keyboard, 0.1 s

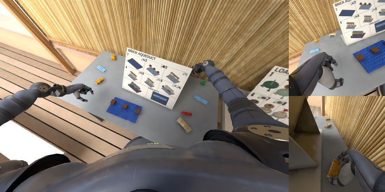R 259 599 500, -35 91 -23, -55 0 83, 39, tips 15 9 124, 15 82 125, 6 44 64, -10 41 57, -22 41 52. L -366 551 314, 30 95 -12, -39 1 -92, 28, tips 15 -17 124, 15 -77 125, 6 -43 74, -9 -40 66, -21 -39 60. Base. Head -8 60. Camera 1384, 0 87 50, 100 0 0

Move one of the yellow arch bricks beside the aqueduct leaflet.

R> d11 s19 x14
